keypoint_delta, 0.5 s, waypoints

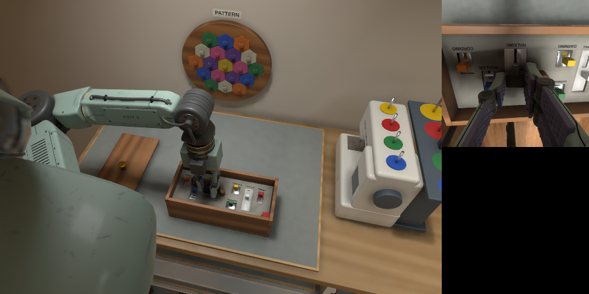R -36 692 467, 8 100 -6, 97 -9 -22, 23. Base. Camera 788, 0 76 65, 100 0 0

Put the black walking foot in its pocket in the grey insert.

R509504491494498512475504516 B500500500
